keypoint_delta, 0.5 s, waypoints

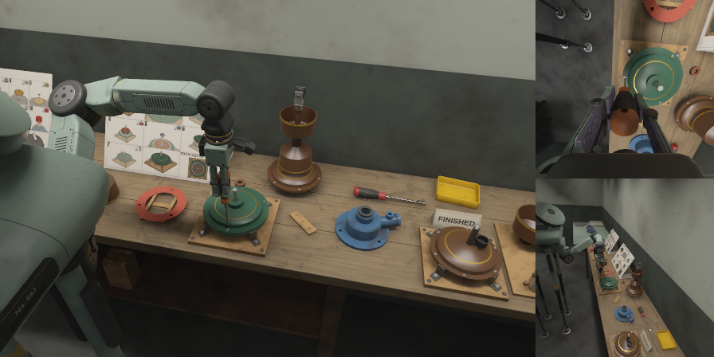R -110 706 798, 0 100 0, 13 0 99, 30. Base. Camera 934, 0 65 76, 100 -1 0

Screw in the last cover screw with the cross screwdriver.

R501500497544499530458499468 B500500500
